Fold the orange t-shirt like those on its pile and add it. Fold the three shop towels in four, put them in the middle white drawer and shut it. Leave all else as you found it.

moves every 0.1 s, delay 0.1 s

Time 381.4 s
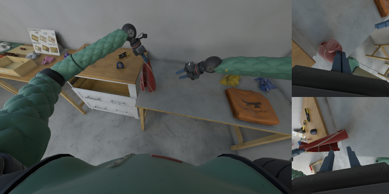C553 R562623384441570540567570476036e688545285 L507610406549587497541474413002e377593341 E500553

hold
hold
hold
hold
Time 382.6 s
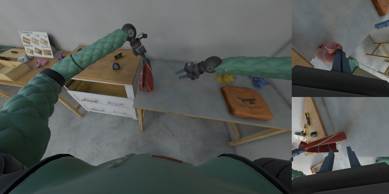C553 R562623384441570540567570476036e688545285 L507610407549587497541474413002e377594341 E500553

B509514451
B506510466
B502505484
hold
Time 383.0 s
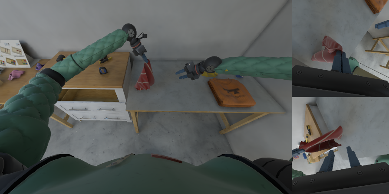C554 R562623383441570540567571476036e688545284 L507610406549587497541473413002e377593341 E500553

R498498498
hold
hold
hold
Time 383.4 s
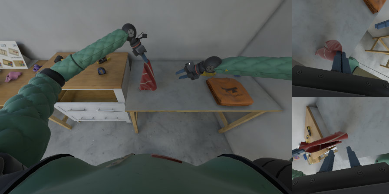C553 R562623384441570540567571476036e688545285 L507610406549587497541474413002e377593341 E500553

hold
hold
hold
hold
